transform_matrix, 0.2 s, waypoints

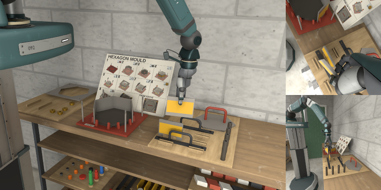R 460 372 203, 11 -59 -80, -15 78 -60, 0, tips 20 60 114, 23 73 98, 5 75 104. Base. Camera 545 -494 553, -25 90 -35, 96 27 3
matrix: -0.982 -0.150 0.113 0.460 -0.188 0.785 -0.591 0.372 0.000 -0.602 -0.799 0.203; gripper: 0.000; thumb: 0.020 0.060 0.114; index: 0.023 0.073 0.098; middle: 0.005 0.075 0.104
base: 0.000 0.000 0.000

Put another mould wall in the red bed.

matrix: -0.938 -0.277 0.209 0.410 -0.347 0.749 -0.564 0.390 0.000 -0.602 -0.799 0.204; thumb: 0.023 0.073 0.103; index: 0.023 0.071 0.098; middle: 0.005 0.074 0.104
